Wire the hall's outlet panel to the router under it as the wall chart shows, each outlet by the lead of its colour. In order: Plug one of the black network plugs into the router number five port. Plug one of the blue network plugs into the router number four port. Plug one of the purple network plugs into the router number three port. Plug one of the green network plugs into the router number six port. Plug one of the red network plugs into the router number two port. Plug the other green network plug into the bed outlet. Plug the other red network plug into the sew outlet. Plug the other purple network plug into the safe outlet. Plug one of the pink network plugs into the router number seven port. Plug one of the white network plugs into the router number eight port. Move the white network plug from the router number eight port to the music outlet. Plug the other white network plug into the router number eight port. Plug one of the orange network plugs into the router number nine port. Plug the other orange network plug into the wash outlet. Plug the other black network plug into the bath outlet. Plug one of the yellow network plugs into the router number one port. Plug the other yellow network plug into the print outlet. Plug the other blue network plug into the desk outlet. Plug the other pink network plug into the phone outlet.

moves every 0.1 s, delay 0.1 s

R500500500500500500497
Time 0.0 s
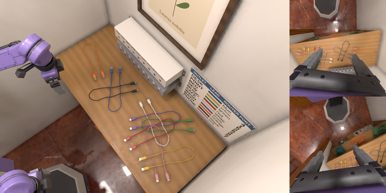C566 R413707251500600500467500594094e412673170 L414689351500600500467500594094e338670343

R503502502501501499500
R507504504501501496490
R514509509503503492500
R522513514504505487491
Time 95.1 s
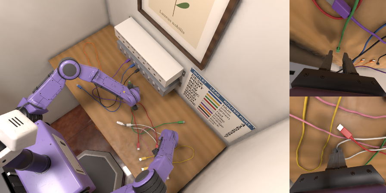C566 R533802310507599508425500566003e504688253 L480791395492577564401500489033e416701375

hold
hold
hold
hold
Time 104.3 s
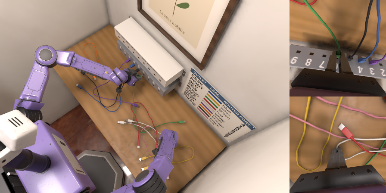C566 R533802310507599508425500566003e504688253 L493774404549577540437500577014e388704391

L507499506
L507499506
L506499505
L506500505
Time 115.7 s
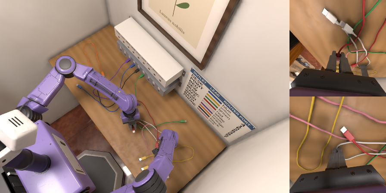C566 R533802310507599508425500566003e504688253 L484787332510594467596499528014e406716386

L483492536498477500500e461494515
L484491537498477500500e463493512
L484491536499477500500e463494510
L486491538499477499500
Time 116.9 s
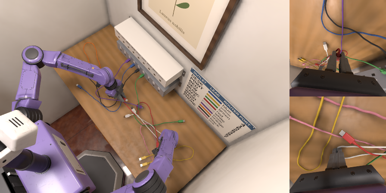C566 R533802310507599508425500566003e504688252 L470778372538591483541500591014e368711395

L486491542500477499500e475503498
L487491543501477499500e478500497
L488491544501477499500
L489491545501477499500
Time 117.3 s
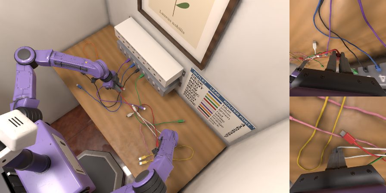C566 R533802311507599508425500566004e504688252 L465775387543590494513500599014e359712395

L489491547501477499500
L489491547501477499500
L489491547502476498500
L489491547502476498500
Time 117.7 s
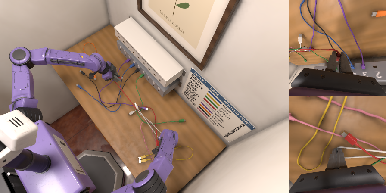C566 R533802311507599508425499566004e504688252 L462772403545589506484501599014e354712394

L488491547502477499500
L488493547502477499500
L489496547502477499500e502502501
L494503544502479499500e507501502
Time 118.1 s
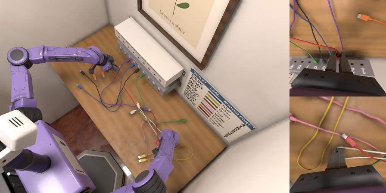C566 R533802311507599508425500566003e504688252 L458770419543588520457501590014e353711393

L499510541502483500500
L509515534502489500500
L515517527502494500500
L515514518
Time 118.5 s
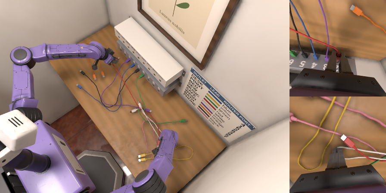C566 R533802310507599508425500566003e504688253 L458772433538587530438500578014e357711394

L511509511
L506504505
L503501502
hold
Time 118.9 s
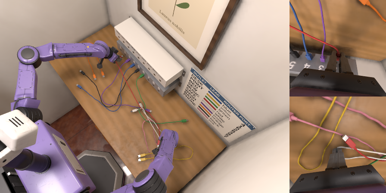C566 R533802310507599508425500566003e504688253 L462776438538587532436499577014e363711395

L501500500
hold
hold
hold
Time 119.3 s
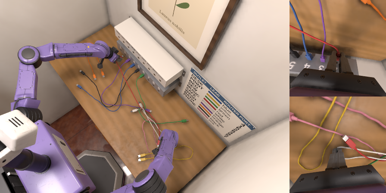C566 R533802310507599508425500566003e504688253 L463777438538587532436499577014e364711395

L502500502
L505499504500501499500
L507499507
L508499508
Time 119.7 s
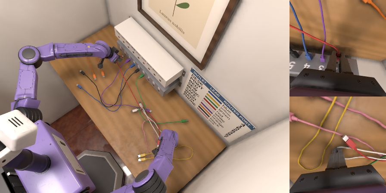C566 R533802310507599508425500566003e504688253 L463777439538587532437499577014e365711395

L509499508
L509500507500500500500
L508500506
L507500506
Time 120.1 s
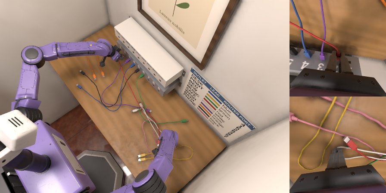C566 R533802310507599508425500566003e504688253 L466776441539587531437500578014e368711395

L505500505
hold
hold
hold
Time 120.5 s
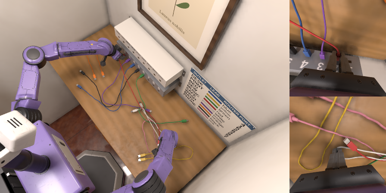C566 R533802310507599508425500566003e503688253 L467776442538587531437500578014e370711395

hold
hold
L504501504
hold
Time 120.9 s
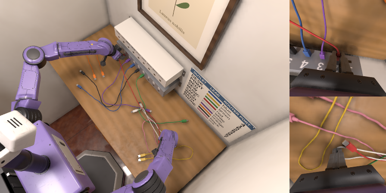C566 R533802310507599508425500566003e503688253 L467776442538587531437500578014e370711395

hold
hold
hold
hold
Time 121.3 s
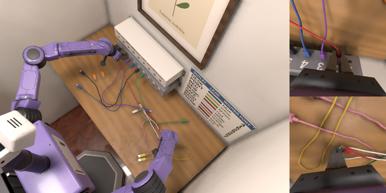C566 R533802310507599508425500566003e503688253 L467776442538587531437500578014e370711395

L506501506501500499500
L508501508502500498500
L511501510502500497500
L512501510502500497500
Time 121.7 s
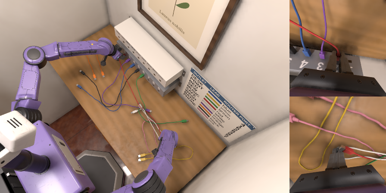C566 R533802310507599508425500566003e504688253 L468776443539587531437500578014e371711395

L512501510
L511501510
L507501507
R503503502 L503501503501500499500
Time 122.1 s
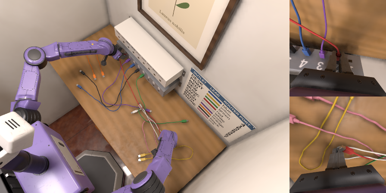C566 R532801310507599508425500566003e503688253 L468776443540586531437501578015e372711395

L500501500500500500500e494501500
L497501498500500501500e493502500
L497501498
hold
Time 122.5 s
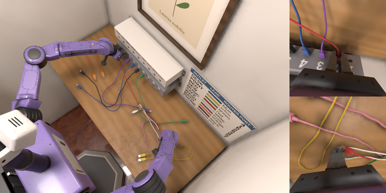C566 R533802310507599508425500566003e504688252 L468776443539586532437500578014e370711395

hold
R500499500 L497500498
hold
hold
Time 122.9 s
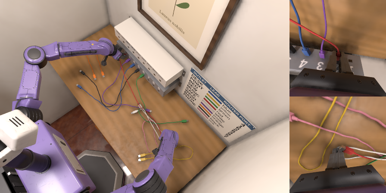C566 R534802310507599508425500566003e504688252 L468776443540586532437500578014e370712395

hold
hold
R499499498 L498500498
hold
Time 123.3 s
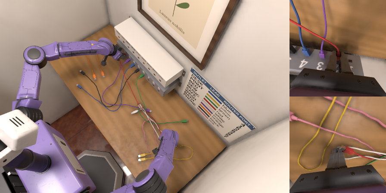C566 R534802310507599508425500566003e503688253 L468776443540586532437500578014e369712395

hold
hold
hold
hold
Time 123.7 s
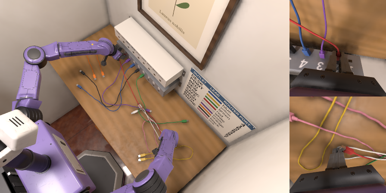C566 R533802310507599508425500566003e503688252 L468776443539586532437500578014e370711395

L497500498499500501509
hold
L497500498499500500513
hold
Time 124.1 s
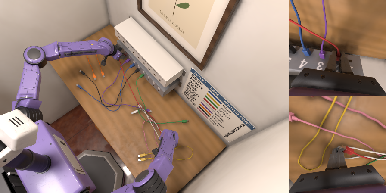C566 R533802310507599508425500566003e503688252 L468776443539587531437500578015e370711395

R500500500
hold
L500498499
L497494497
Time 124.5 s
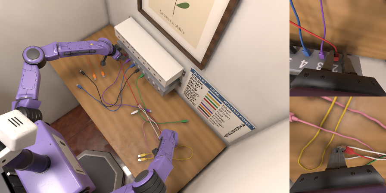C566 R533802310507599508425500566003e503688253 L467776442539587531437501578027e369712395

L492486493
L485477487
L482471481500501500500
L482471475500504500500
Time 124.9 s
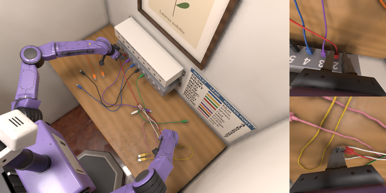C566 R533802310507599508425500566003e503688253 L465772440539587531437501578027e365710395

L489478470500508501500
L499489466500514501500
L509498463499519501500e496504500
L515504462499522502500e502503501
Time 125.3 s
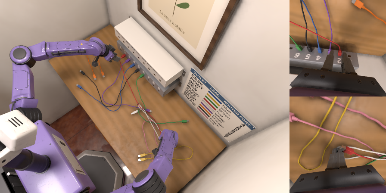C566 R533802310507599508425500566003e504688253 L460764431542586528444500583027e357709394

L518507461499523502500e507503502
L519507461499523501500e509502502
L518507461499523501500
L518506461499523501500
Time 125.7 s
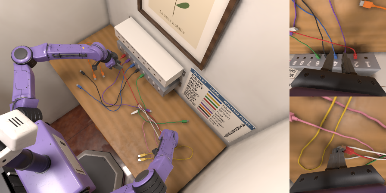C566 R533802310507599508425500566003e503688253 L466766417546588515468500595027e358710394

L517507460499523501500
L517507461500523501500
L517507461500523501500
L517506461500523501500
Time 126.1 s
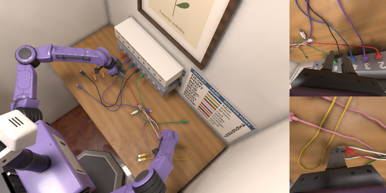C566 R533802310507599508425500566003e503688253 L472769403547588502496500600027e363710395

L516506461500523501500e520505502
L516507461500523501500
L516507462500523501503
L516507462500523501500
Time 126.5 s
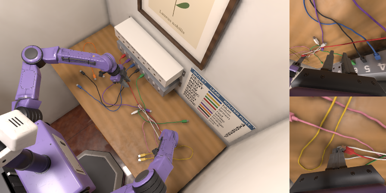C566 R533802310507599508425500566003e503688253 L477771389544589489524500597027e370710395

L516507462500523501500
L516506462500523501500
L515508462500523501500
L515511463500522501500e529509496
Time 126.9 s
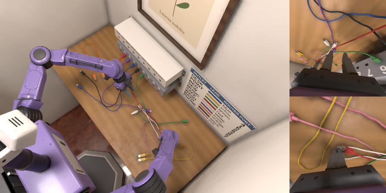C566 R533802310507599508425500566003e503688253 L483774376538590477551500586030e380711395

L514517465501521501500e530512495
L512527470501518501500e528517495
L509532476501514500500
L506530484500509500500
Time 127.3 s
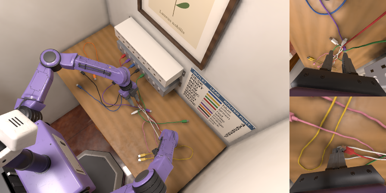C566 R533802310507599508425500566003e503688253 L488779363529591469572501570030e390715393

L503521491500505500500
L501511496
L500505498500501500500
hold
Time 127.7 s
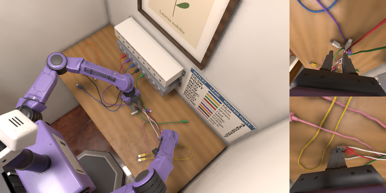C566 R533802310507599508425500566003e503688253 L489788359526591467577501563030e395719392

hold
hold
hold
L502502498500501499497
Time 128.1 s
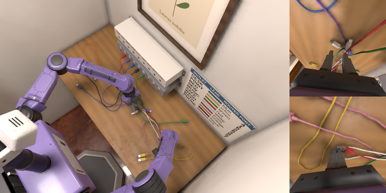C566 R533802310507599508425500566003e503688253 L489788359526591467578501563030e395719392

L505504495500503499500
L509509490500506500496
L512512486500508500493
L512516485500509500500
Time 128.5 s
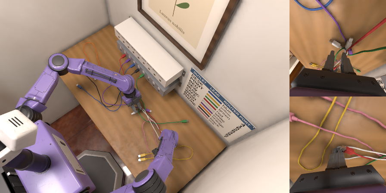C566 R533802310507599508425500566003e503688253 L491790358526590466580500561023e397720391

L511517487500508500500
L507518491500505500500
L504517494
L502514497500501500500
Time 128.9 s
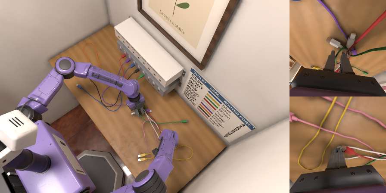C566 R533802310507599508425500566003e503688253 L495796353522591463585501552020e403724388

L501509499
L500505500
hold
hold
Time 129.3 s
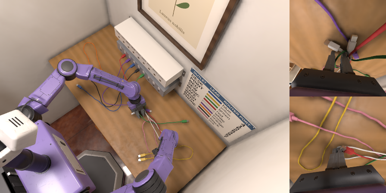C566 R533802310507599508425500566003e503688253 L495800352521591463586501552020e405726387

hold
L500500500500500500480
hold
hold
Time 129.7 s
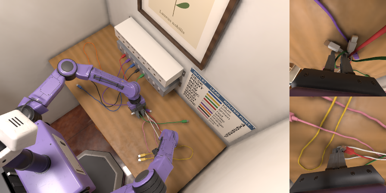C566 R533802310507599508425500566003e503688253 L495800352521591463586501552012e405726387

hold
hold
hold
L500498500
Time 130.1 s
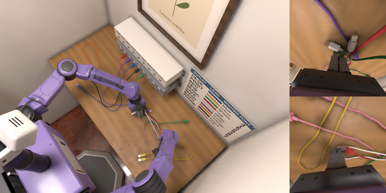C566 R533802310507599508425500566003e503688253 L495800352521591463586501552007e405726387

L500495500e497500501
L500490500e496497502
L499486500e497495502
L499484502500499500500e496492502
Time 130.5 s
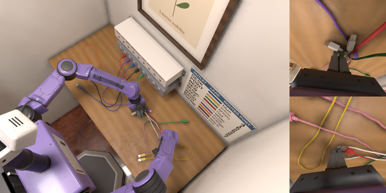C566 R533802310507599508425500566003e503688253 L495798352521590463586501552007e404725387

L498483504500498500500e494492503
L496485506500497500500
L495488508500497500500
L496490508500497500500
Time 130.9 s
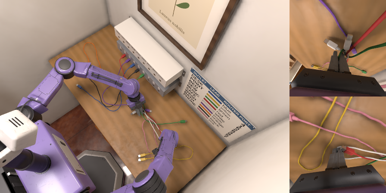C566 R533802310507599508425500566003e503688253 L495793353522590464585501553007e402723388

L498494506
L499496504
L499498502500499500500
hold
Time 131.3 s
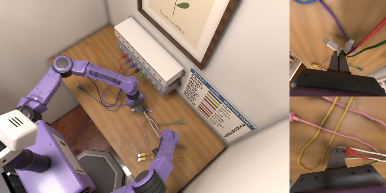C566 R533802310507599508425500566003e503688253 L494790355523590464583501555007e401721389

hold
hold
hold
hold
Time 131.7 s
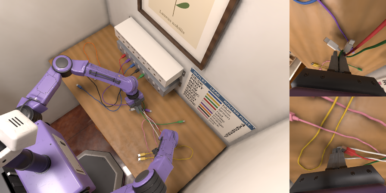C566 R533802311507599508425500566003e503688252 L494790355524590464583501556007e400721389

hold
R501498498
R501495498
R502491497
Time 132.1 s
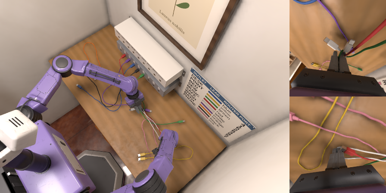C566 R533802310507599508425500566003e503688252 L494790355524590464583501556007e400721389

R503487496
R504485495
R505485494
R507487491
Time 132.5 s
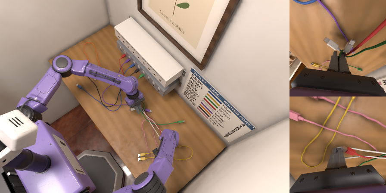C566 R534798310507599508425500566003e503686250 L494790355524590464583501556007e400721389

R509490489
R510492487
R512494486
R512494484e504499487
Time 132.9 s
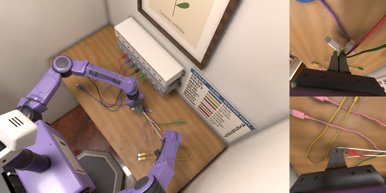C566 R535794308506599509425499566004e503684247 L494790355524590463583501555007e400721389

R513495483
R512496484
R512498485
R511500486
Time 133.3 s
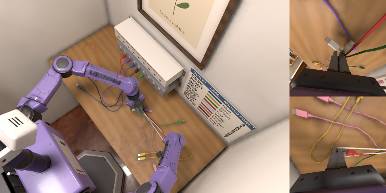C566 R537792306505599511425496566004e504684242 L495790353525589461584500554007e401722389

hold
hold
hold
hold
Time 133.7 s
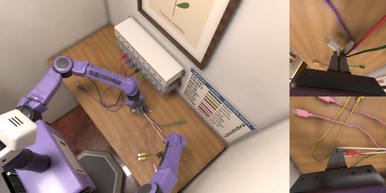C566 R538791305505599511425496566004e505684241 L495790353525589461584500554007e401722389

hold
R508502489 L495503512
R507503490 L495504511504498503500
R505505493 L496506509504499503500
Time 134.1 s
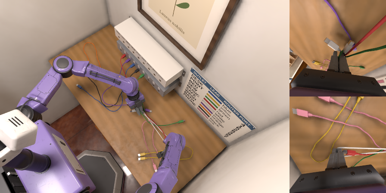C566 R538791305505599511425496566004e505684241 L495790353525589461584500554007e401722389

R502507495 L497507507504500503500
R500508498 L498509505
R498509501 L498509502503501502500
R497509503 L499510500
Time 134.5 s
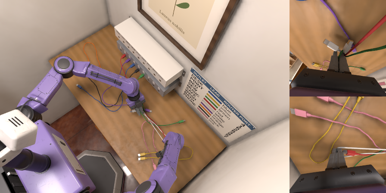C566 R537793306506599510425498566003e504684244 L495792353523590462585501553007e402723389

R497509504 L500510498501502501500
R497509503 L500510497
R497509503 L500511496500501500510
R497509503 L500510497
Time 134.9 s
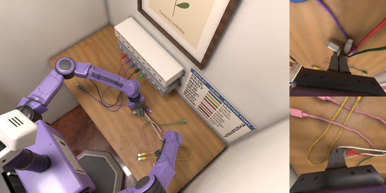C566 R536796307507599508425500566003e504685248 L495795353521591463585501552007e403724388

R498509503 L500509498
R498507502 L500505499
R499505501 L500503499
L500499499
